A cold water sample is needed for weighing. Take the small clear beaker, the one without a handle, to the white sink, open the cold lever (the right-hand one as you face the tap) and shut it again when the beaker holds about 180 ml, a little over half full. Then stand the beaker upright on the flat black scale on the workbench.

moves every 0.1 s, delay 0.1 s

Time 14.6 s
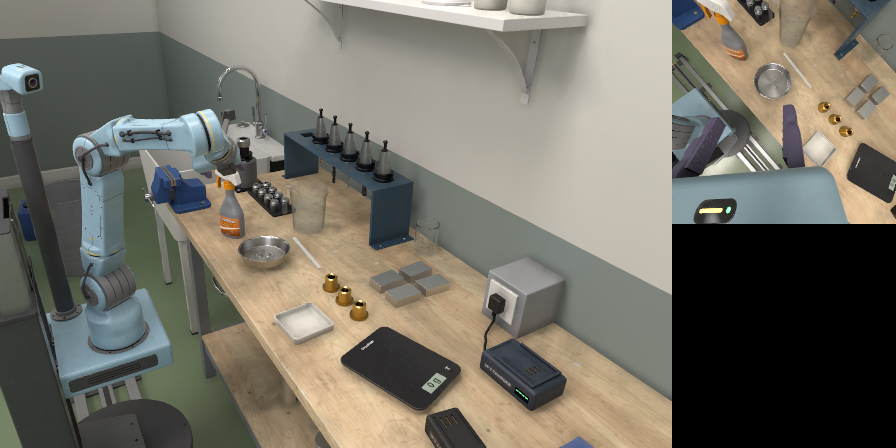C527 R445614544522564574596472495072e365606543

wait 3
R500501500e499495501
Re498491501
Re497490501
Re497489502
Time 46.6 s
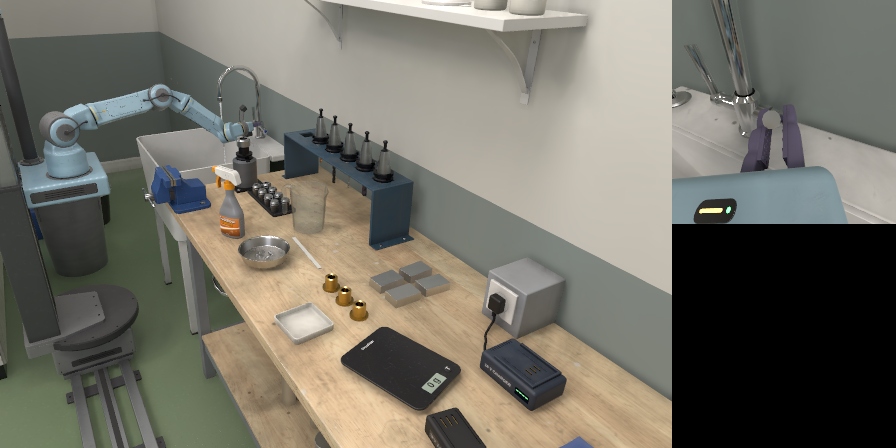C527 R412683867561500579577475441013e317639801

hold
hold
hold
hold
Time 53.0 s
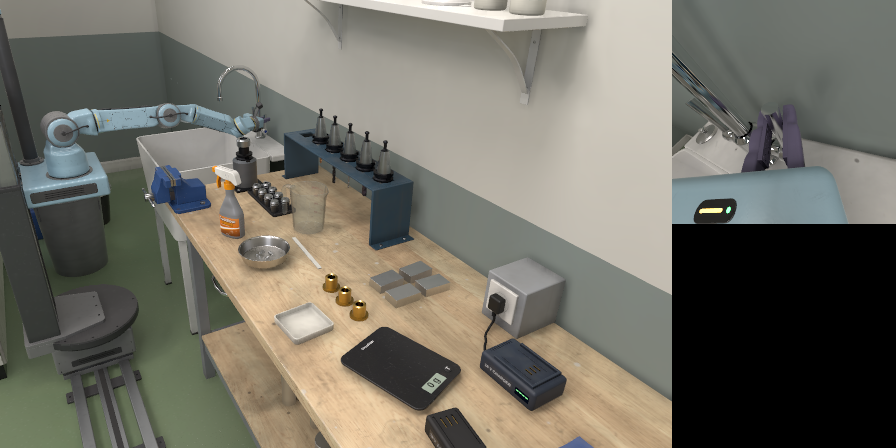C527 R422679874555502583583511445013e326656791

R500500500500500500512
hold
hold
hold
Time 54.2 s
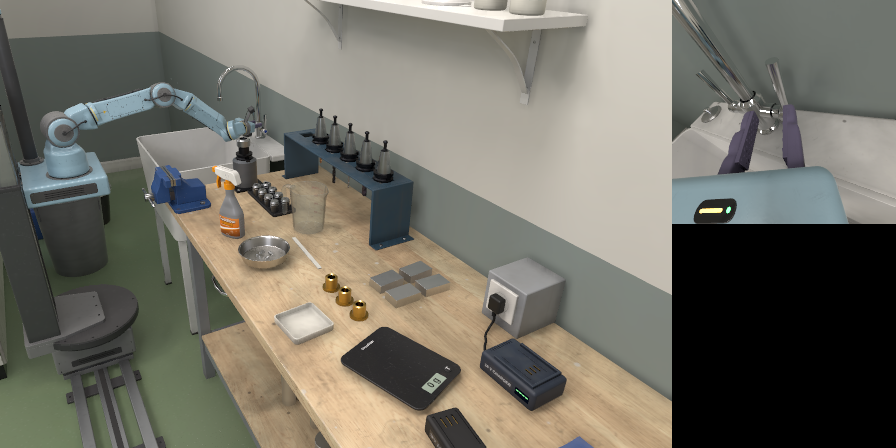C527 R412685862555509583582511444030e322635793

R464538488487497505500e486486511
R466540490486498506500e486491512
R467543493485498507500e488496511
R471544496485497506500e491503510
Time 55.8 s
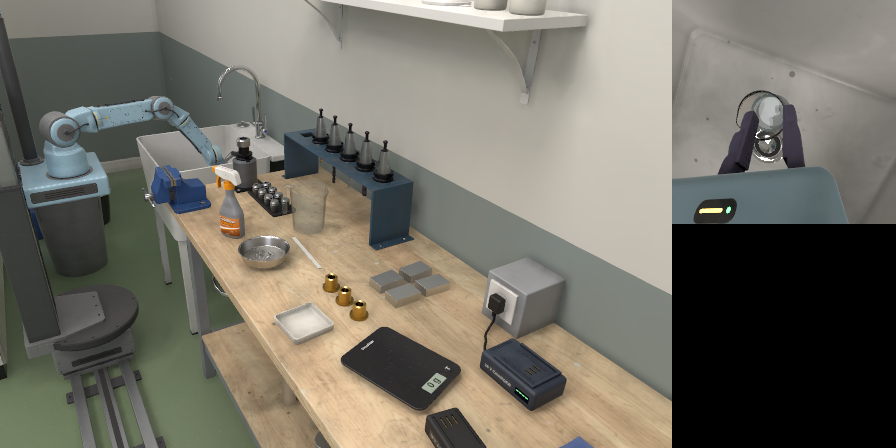C527 R375754861529579554588500453030e315651805

hold
hold
hold
R501509501
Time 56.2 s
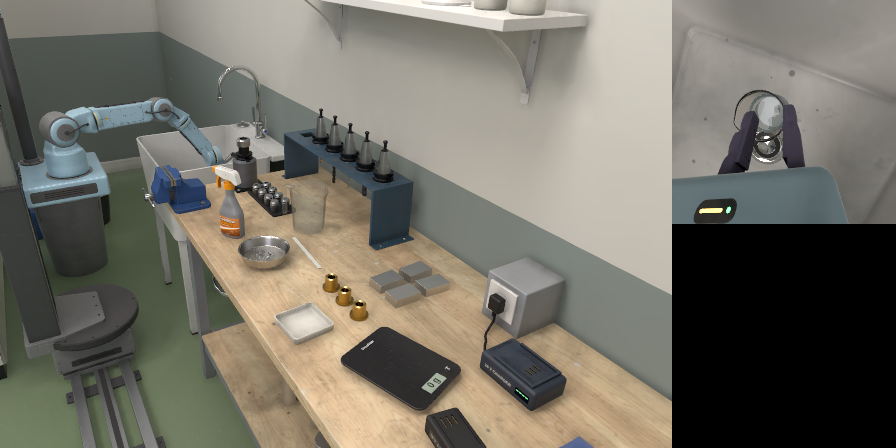C527 R375755861529579554588500453030e315653805

R502520502500500500494
R502527503
R502526503500500500495
R501520502
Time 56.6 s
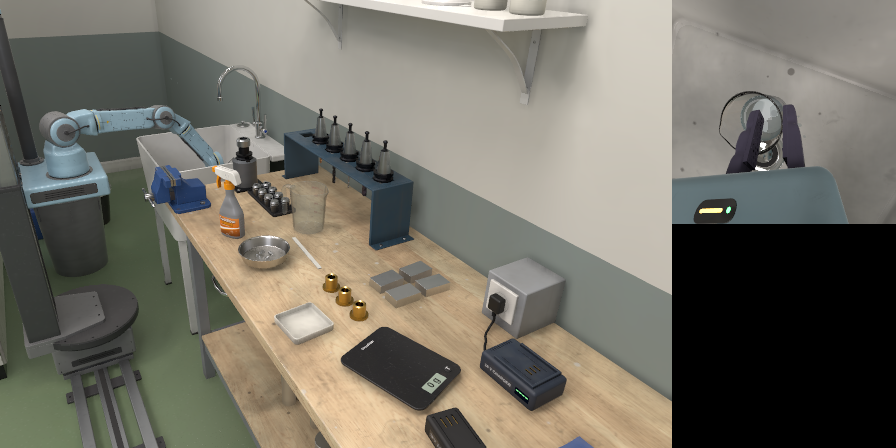C527 R375763862529579554588500453022e315661804

R500512501
R500505501
hold
hold
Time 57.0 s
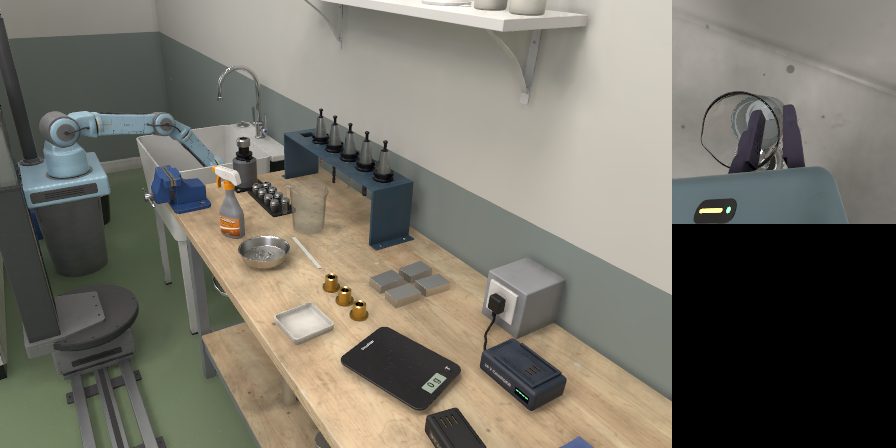C527 R376768863529579554588500453022e315668803

hold
R499500501500500500490
R498500501500500500478
R498500501
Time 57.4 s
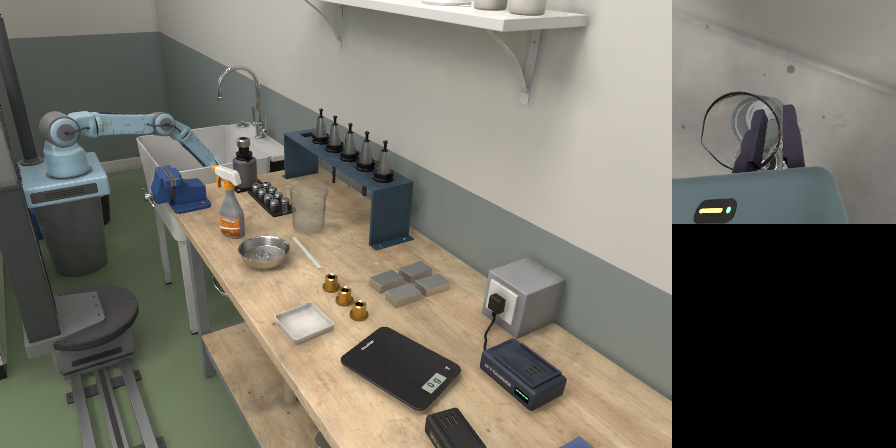C527 R375768863529579554588500453014e315669803

hold
hold
R500499500
R500490500
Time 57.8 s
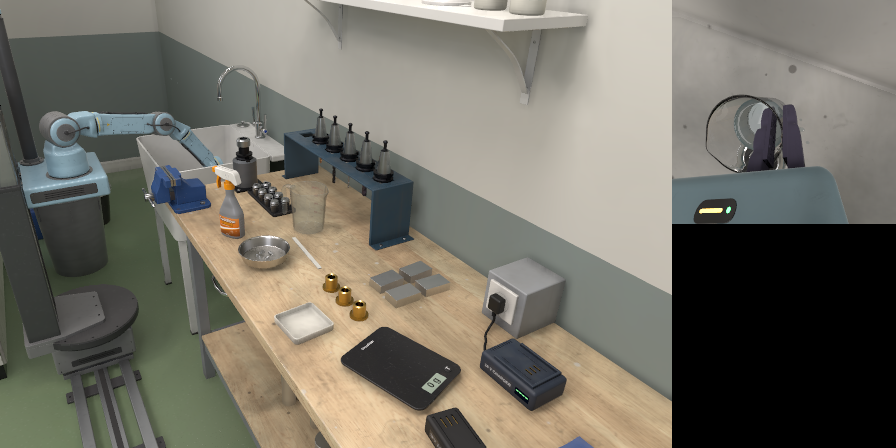C527 R375768863529579554588500453009e315668804

R500479500
R500464499
R499453496
R497448493500501500500e494445504
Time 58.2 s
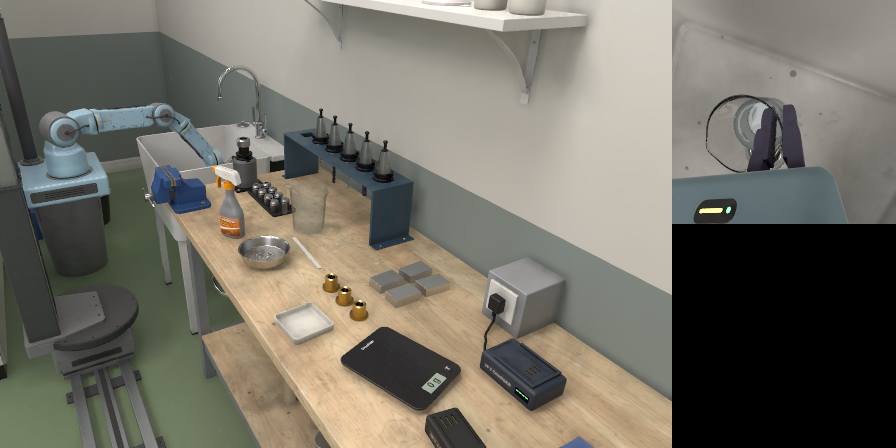C527 R375757863529579554588500453009e315659804

R494448489500502500500
R492449486500503501500
R492448484500503501500
R492450484500503500500
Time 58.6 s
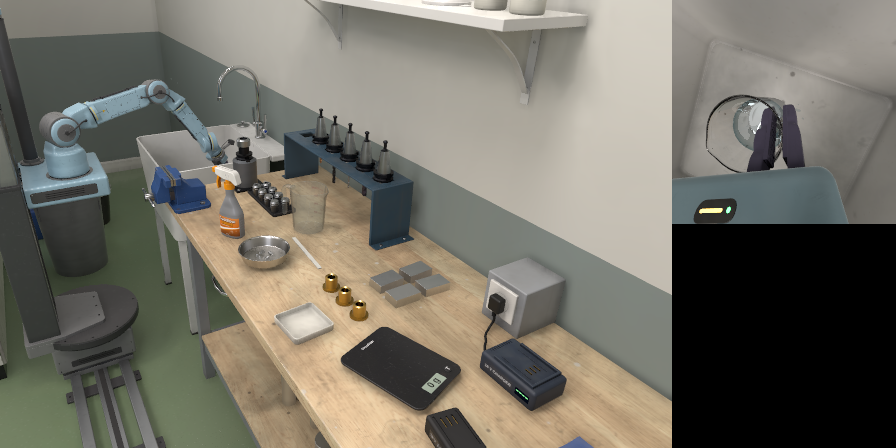C527 R372735857531579553587500450009e312634805

R492450484500503500500
R493450482500503500500
R494450480500503500500
R496451478500504501500
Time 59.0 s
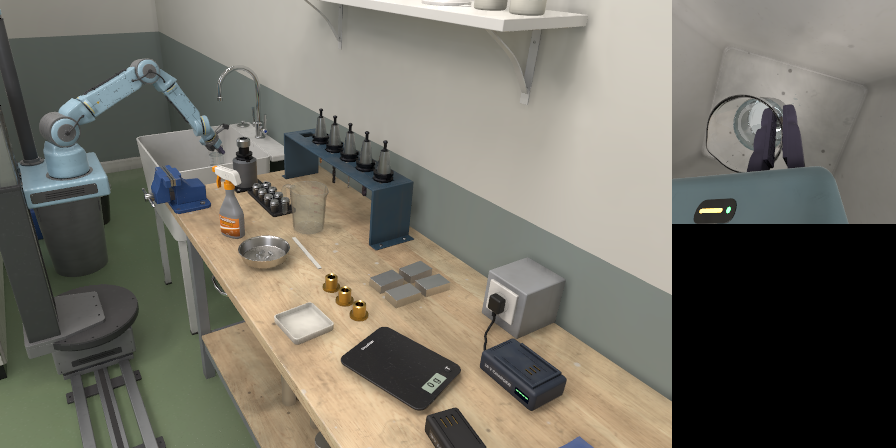C527 R368713850533579551584499446009e307613801

R498452475500504501500
R500454472500503500500
R502455470500503500500
R504457468500504500500
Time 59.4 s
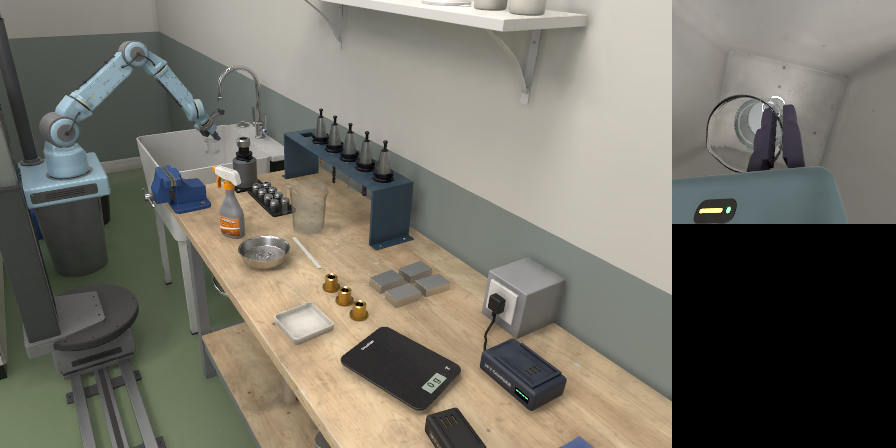C527 R367693839535579549582499442009e301594790

R506458467501504500500
R507459466501504500500
R509461464500504500500
R510462463500504501500
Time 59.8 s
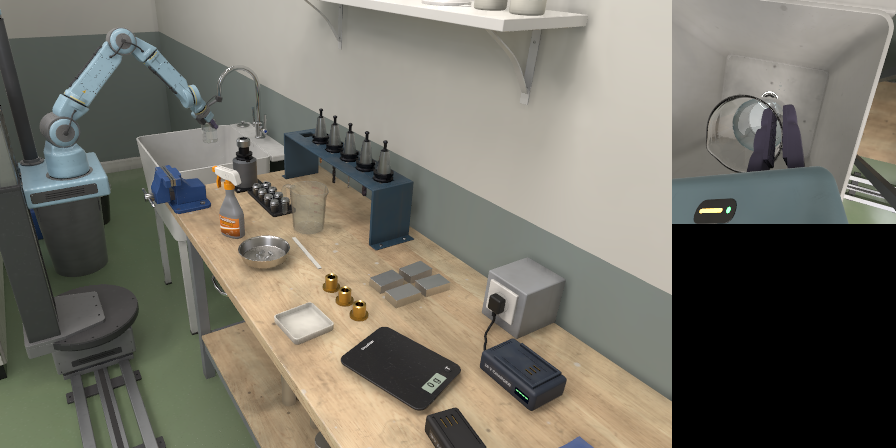C527 R369675824538579548578500438009e296580779

R511463461500504501500
R513465460500504500500
R513466459500504500500
R513467459500504500500
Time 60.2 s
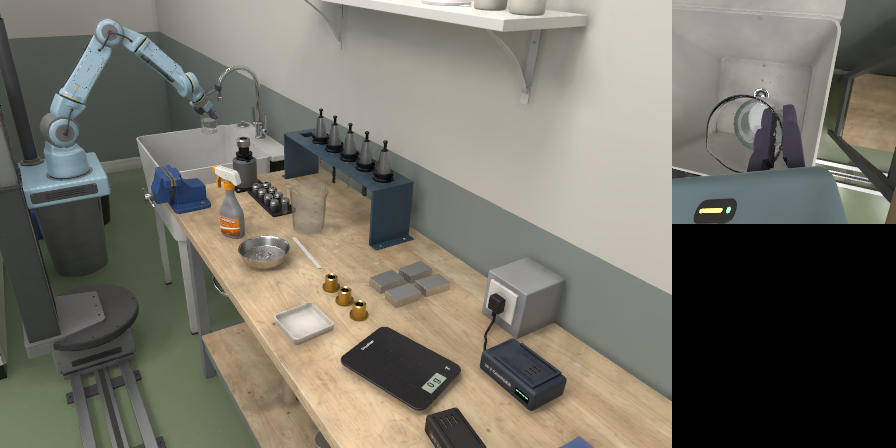C527 R373660807541579546575500434009e290572770

R514467460500504500500
R515467459500504500500
R514468460500504500500
R513468460500504500500
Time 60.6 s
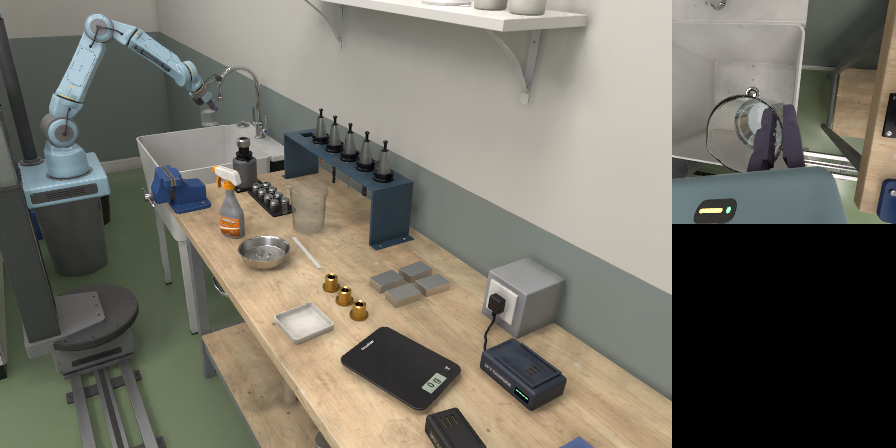C527 R378646789543579543571500430009e286567762

R514467459500504500500
R514468459500504500500
R513469461500504500500
R510474468500503500500
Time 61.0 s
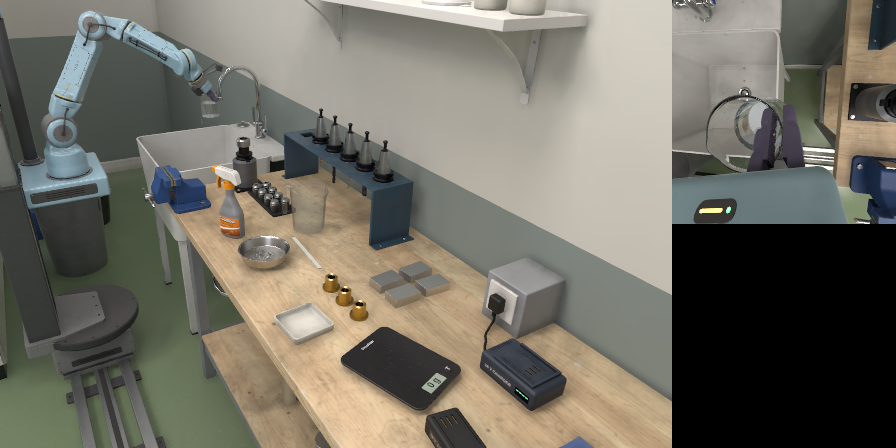C527 R384632771546579540567500426009e284564755

R508479475501502500500
R506486484501502500500
R504492490
hold
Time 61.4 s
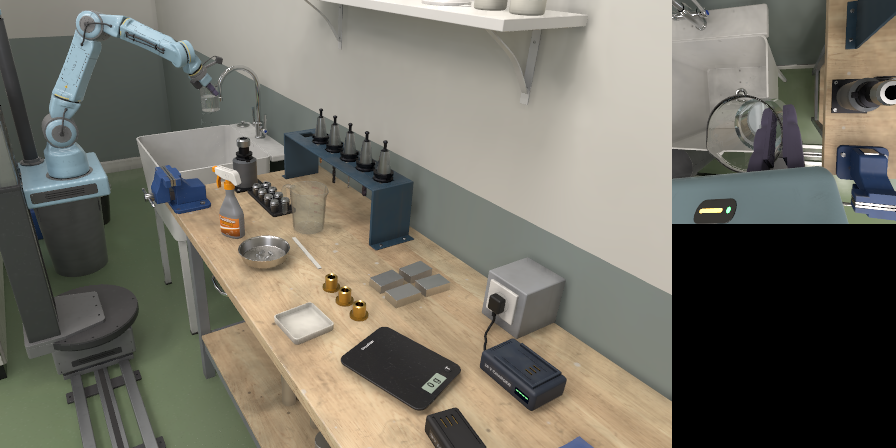C527 R386624761547579539564500423009e284563751

R500499499
hold
hold
hold
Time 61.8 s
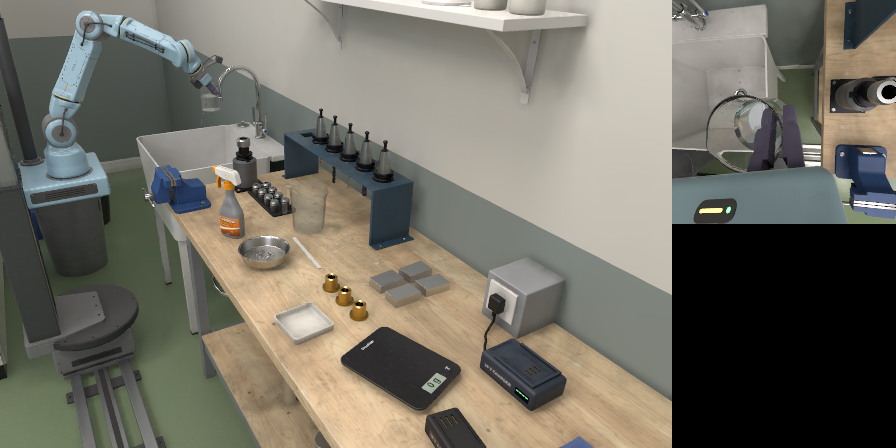C527 R387624761547579539564500423009e285563751

B500498500
B500493500
B500488500
B500483500
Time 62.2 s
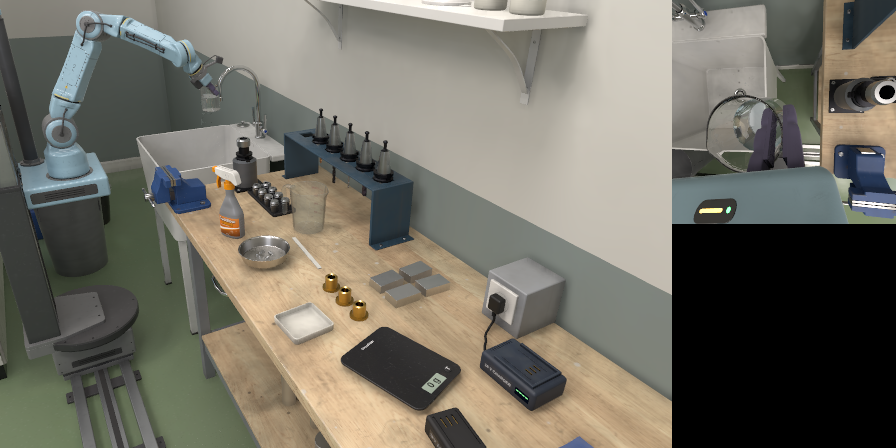C527 R388624759547579539564500423009e285563750

B500478500
B500474500
B500470500
B500465500
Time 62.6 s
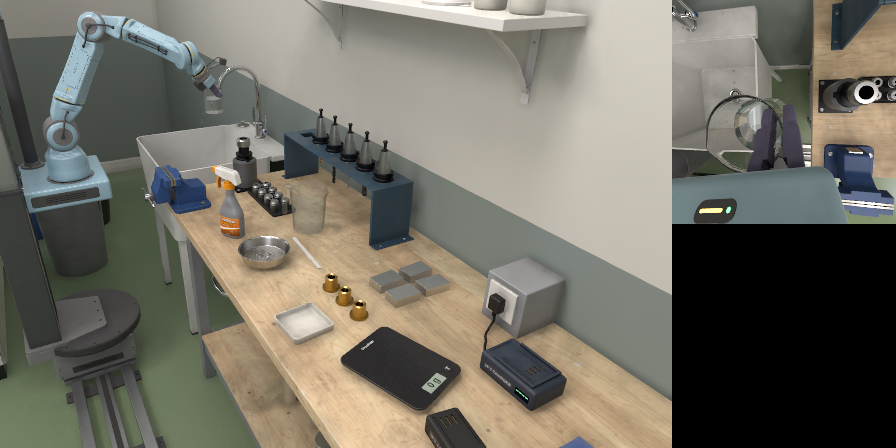C527 R393624750547579539564500423009e290563742

B500461500
B500457500
B500453500
B500450500
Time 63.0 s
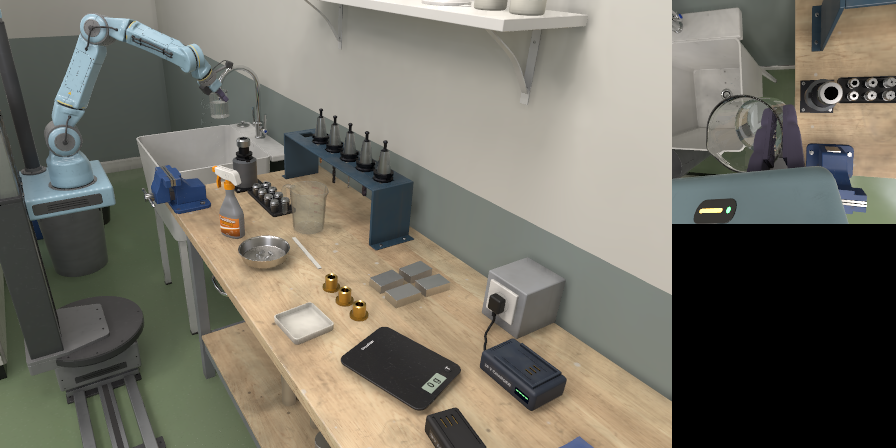C527 R402624735547579539564500423009e298563727

B500446500
B500442500
B499440500
B499437500
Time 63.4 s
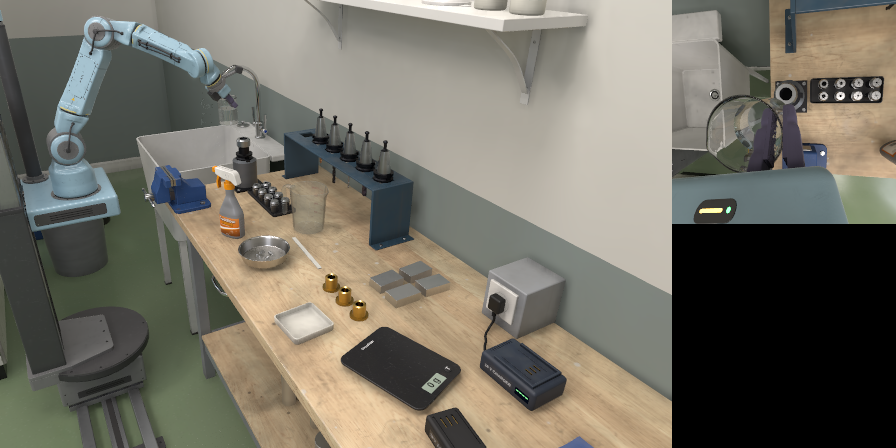C527 R414624714547579539564500423009e310563707

B501436500
B501433500
B499431500
B499430500
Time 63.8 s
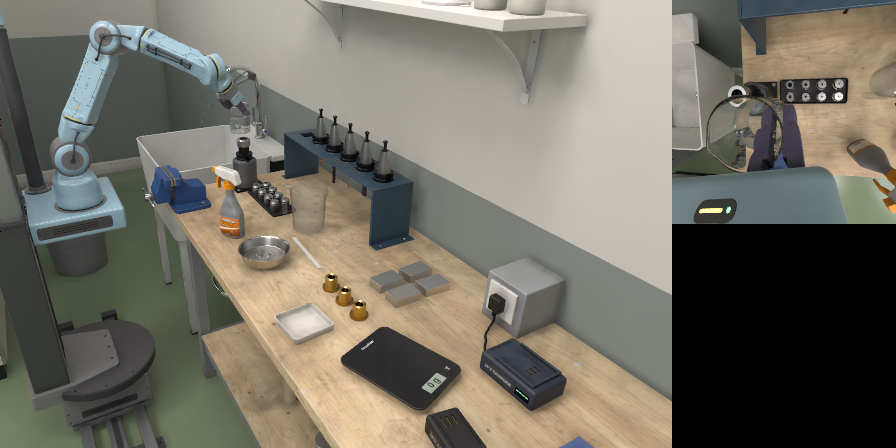C527 R429624690547579539564500423009e325563683

B500430500
B500429500
R500499499 B500428500
B500428500
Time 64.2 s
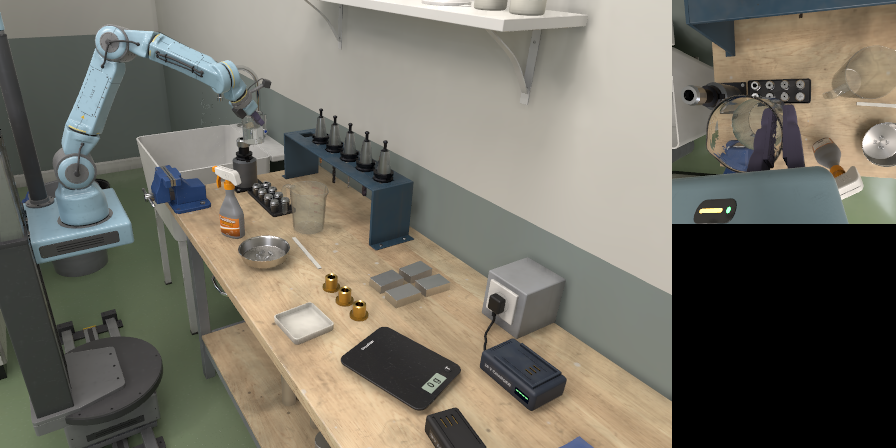C527 R444624662547579539564500423009e340563656

B500428500
B500428500
B500431500
B500432500
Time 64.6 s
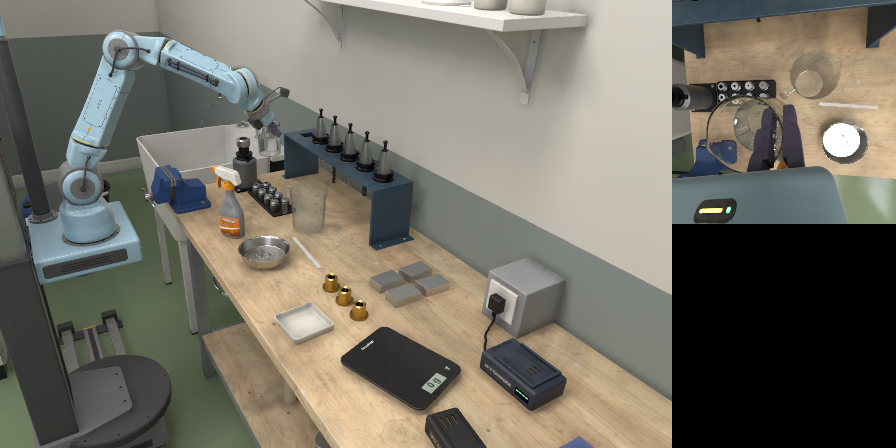C527 R460624635547579539564500423009e356563628

B500432500
B500433500
B500437500
B500440500
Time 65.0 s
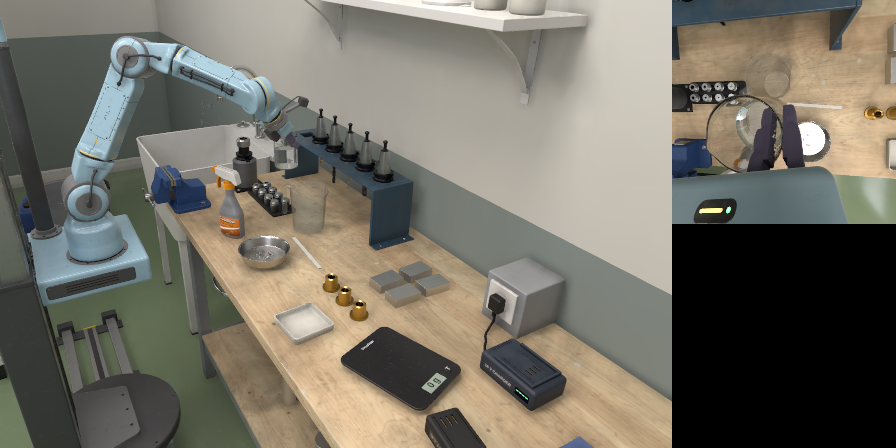C527 R475624609547579539564500423009e371563603

B500442500
B500444500
B499448500
B499452500
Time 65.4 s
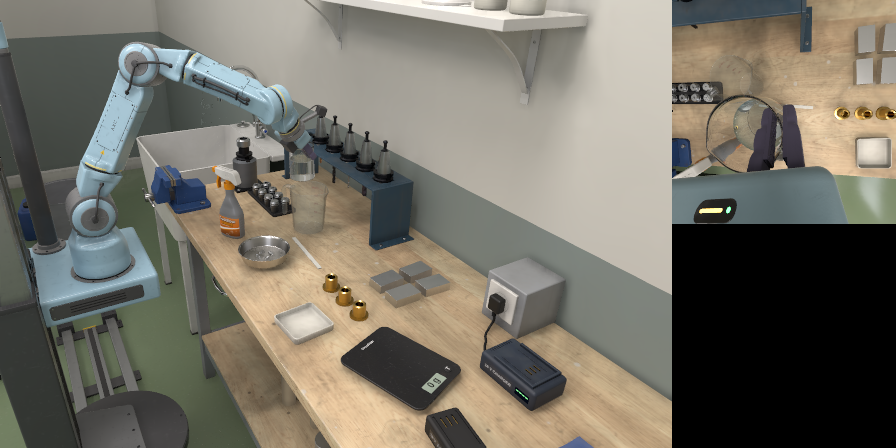C527 R488624588547579539564500423009e384563581

B501456500
B501459500
B499463500
B499468500
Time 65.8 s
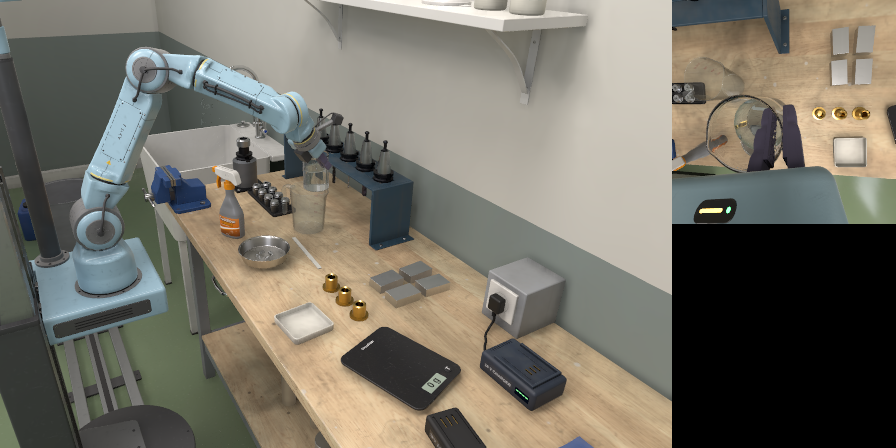C527 R498624572547579539564500423009e394563563

B500472500
B500477500
B500482500
B500486500
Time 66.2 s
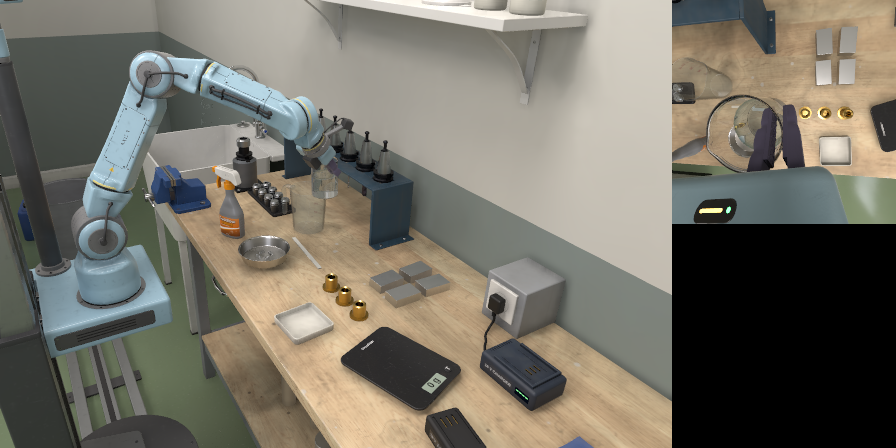C527 R503624561547579539564500423009e401563552

B500491500
hold
hold
hold
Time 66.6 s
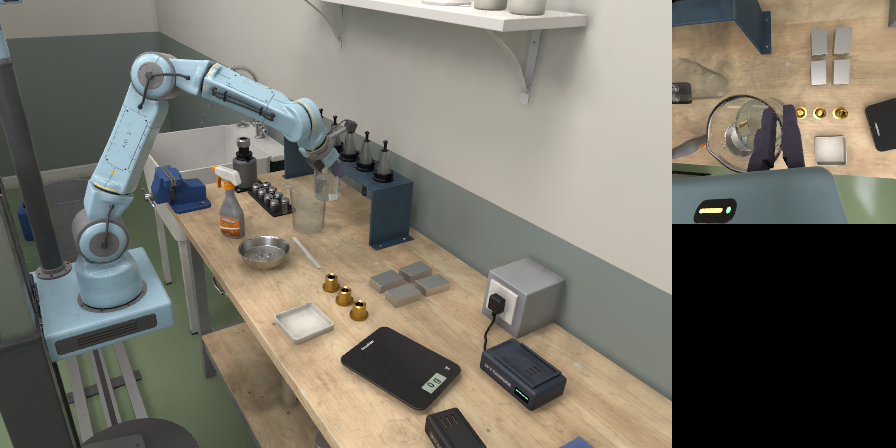C527 R505624559547579539564500423009e403563549

hold
R504502490500502500500
R509505479500504500500
R514509466500506500500
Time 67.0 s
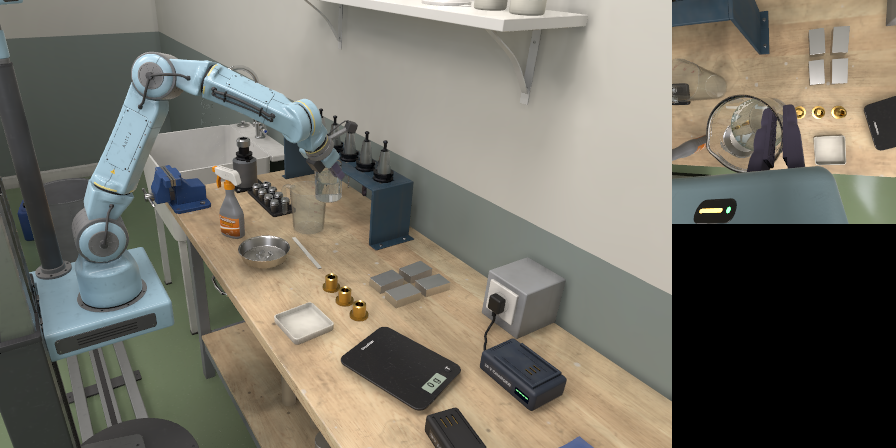C527 R506624556548579538563500422009e403563549

R518511458501508500500
R520512452501510500500
R520513450500510501500
R520513451500509500500
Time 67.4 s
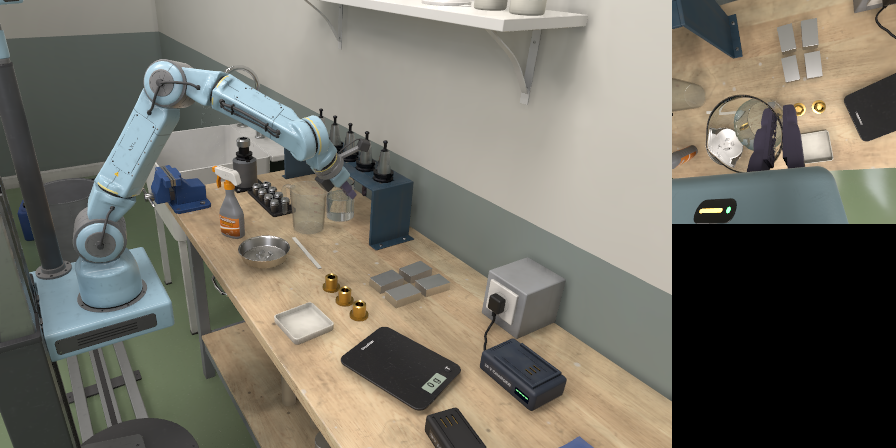C527 R513630537552579532552500415009e411567545

R521513451500509500500
R521513451500510500500
R520513451500510500500
R520513450500510500500
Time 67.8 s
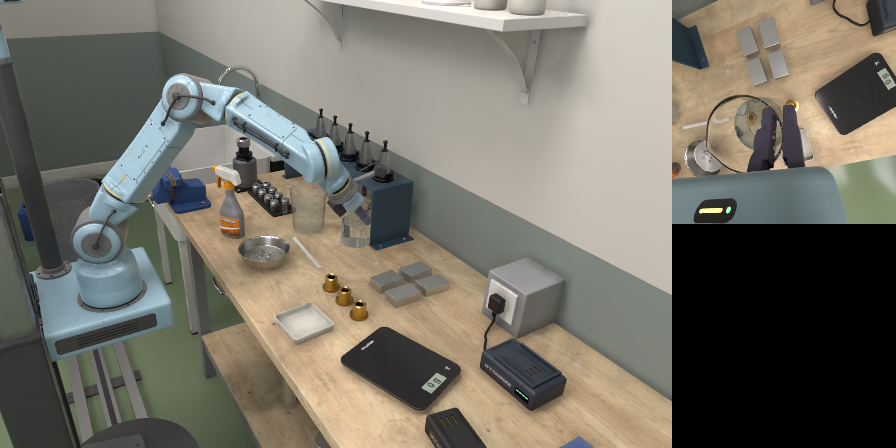C527 R522636515556579524539500408009e422573539

R520514451500510500500
R520517452500510500500
R519520453500509500500
R518525455500509500500
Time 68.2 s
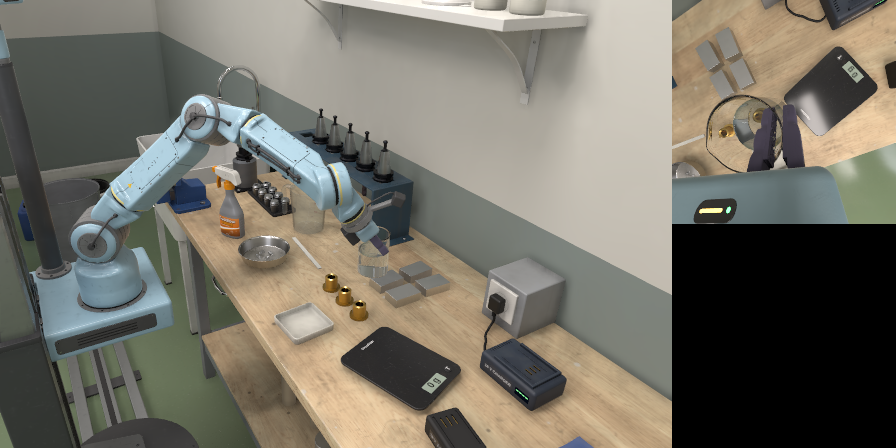C527 R530643493559580515525500403009e433583531

R517529459500509499500
R515535465500507499500
R512541470500506500500
R510546477501505500500
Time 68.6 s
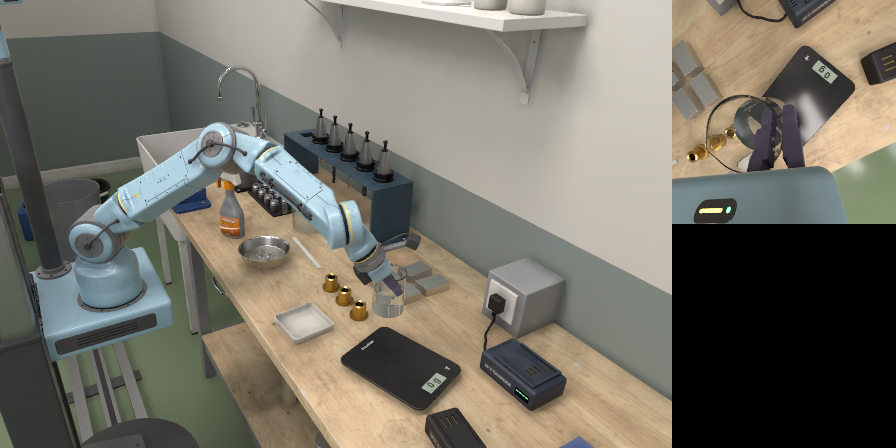C527 R537657475560579508514500401009e443595521

R507547483500505500500
R505541487500504500500
R503532492
R501520496
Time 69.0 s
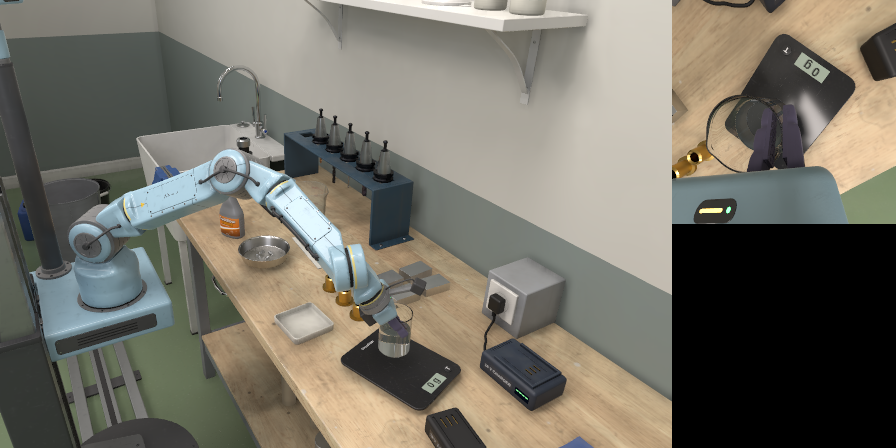C527 R540676468561579504507500400009e449607515

R500512500
R500505502500500500500
hold
hold
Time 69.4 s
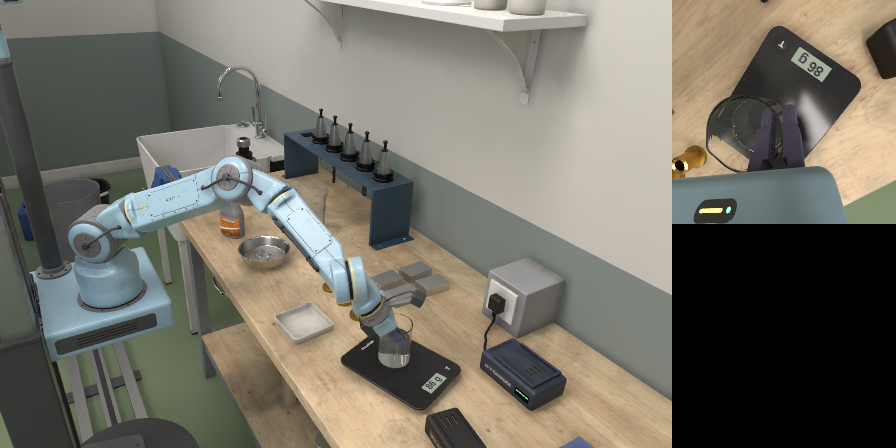C527 R540681467561579504507500400009e451611513

hold
R500500500500500500513
hold
hold
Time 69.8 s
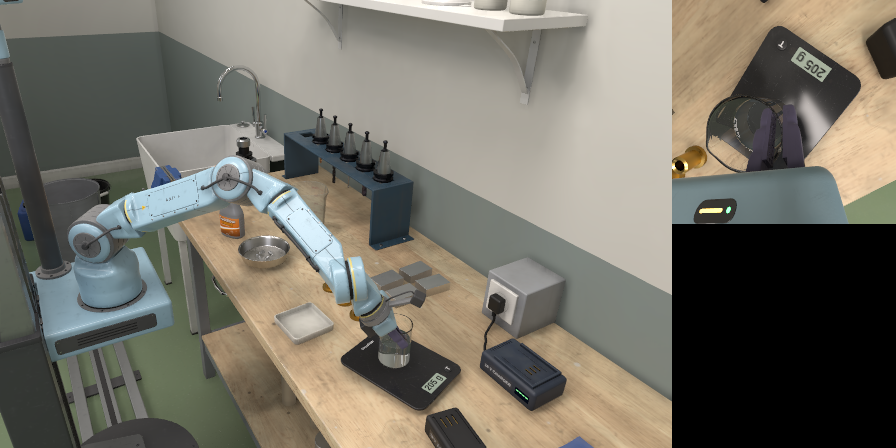C527 R540681467561579504507500400013e451611514

hold
R500499500500500500503
R500492500
R499483500500500499506
